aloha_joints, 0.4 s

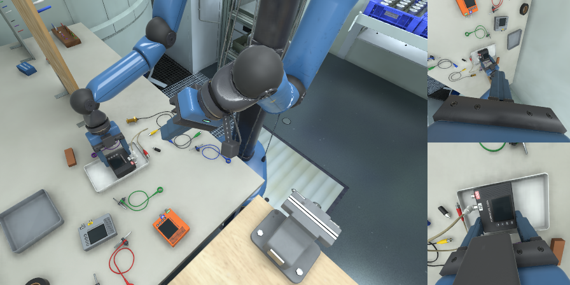R joints 2 25 57 15 -79 -80, 587 -176 33, 6 26 -96, 97 -25 -1, 69. L joints 1 18 117 37 -105 -104, 560 91 349, 36 -58 -73, 70 -34 62, 0. Torso joints 831. Base. Camera 751 329 715, -50 -32 -80, -60 80 5
[0.011, 0.318, 2.044, 0.651, -1.840, -1.817, 0.00, 0.037, 0.431, 0.997, 0.270, -1.383, -1.403, 0.74, 0.831, 0.000, 0.000, 0.000]

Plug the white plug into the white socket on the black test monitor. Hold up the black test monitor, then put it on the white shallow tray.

[0.011, 0.318, 2.044, 0.652, -1.840, -1.817, 0.00, 0.037, 0.444, 0.937, 0.273, -1.335, -1.417, 0.63, 0.831, 0.000, 0.000, 0.000]
